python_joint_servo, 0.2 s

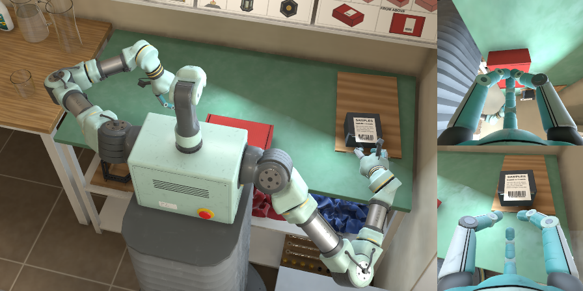R joints -30 42 40 116 -119 57 -99, 397 -496 126, 85 18 -50, -9 -88 -47, 30, tips 0 -23 147, 20 12 147, -20 12 146. L joints 69 55 -68 118 -114 93 57, 428 175 178, 0 -42 -91, 91 38 -18, 0, tips 0 8 147, 6 -3 147, -6 -3 147. Torso joints 383. Base. Camera -760 -287 1553, 60 16 -79, 24 -97 -1
right.servo_j([-0.531, 0.730, 0.691, 2.017, -2.083, 0.998, -1.720])
right.gripper.move(0.030)
right.move_thumb(0.000, -0.023, 0.147)
right.move_index(0.020, 0.012, 0.147)
right.move_middle(-0.020, 0.012, 0.146)
left.servo_j([1.198, 0.953, -1.188, 2.052, -1.993, 1.619, 0.991])
left.gripper.move(0.000)
left.move_thumb(0.000, 0.008, 0.147)
left.move_index(0.006, -0.003, 0.147)
left.move_middle(-0.006, -0.003, 0.147)
torso.move(0.383)
base.move(0.000, 0.000, 0.000)

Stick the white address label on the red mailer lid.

right.servo_j([-0.488, 0.636, 0.670, 1.910, -1.949, 0.860, -1.937])
right.move_thumb(0.000, -0.023, 0.146)
right.move_index(0.020, 0.011, 0.147)
right.move_middle(-0.020, 0.011, 0.146)
left.servo_j([1.199, 0.953, -1.189, 2.051, -1.993, 1.620, 0.990])
left.move_thumb(0.000, 0.004, 0.145)
left.move_index(0.001, 0.000, 0.144)
left.move_middle(-0.001, 0.000, 0.144)
